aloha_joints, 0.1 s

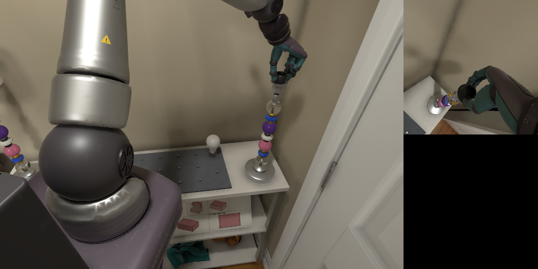R joints -12 42 -49 88 29 30 9, 601 -248 438, 0 3 -100, 64 -76 -2, 29, tips 15 24 124, 24 68 125, 6 68 125, -10 42 56, -22 42 51. Torso joints 855. Base. Camera -117 -219 765, 74 23 -64, 30 -95 0
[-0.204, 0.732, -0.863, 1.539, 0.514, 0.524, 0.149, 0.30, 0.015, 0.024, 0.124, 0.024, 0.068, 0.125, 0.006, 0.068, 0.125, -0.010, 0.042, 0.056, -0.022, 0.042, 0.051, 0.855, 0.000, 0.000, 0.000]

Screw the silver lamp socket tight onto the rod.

[-0.382, 1.037, -1.221, 1.347, 0.484, 0.924, 0.865, 0.15, 0.017, 0.044, 0.119, 0.023, 0.059, 0.123, 0.006, 0.058, 0.122, -0.010, 0.043, 0.056, -0.021, 0.042, 0.051, 0.854, 0.000, 0.000, 0.000]
